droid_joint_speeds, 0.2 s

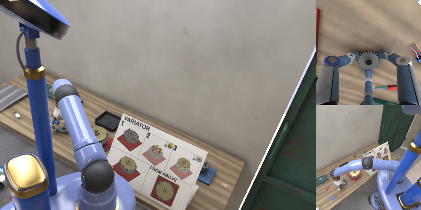R joints -86 62 -12 64 13 55 -39, 172 587 15, 0 0 -100, -36 93 0, 51, tips 0 -33 146, 30 17 146, -28 17 146. Torso joints 588. Base. Camera -274 -616 1130, 54 60 -59, 79 -59 12

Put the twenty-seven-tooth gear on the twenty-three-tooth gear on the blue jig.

[-0.04, -0.12, -0.08, 0.02, 0.05, 0.10, -0.03, 0.74, 0.000, 0.000, 0.000, 0.000, 0.000, 0.000, 0.000, 0.000, 0.000, 0.000, 0.000, 0.000, 0.00]
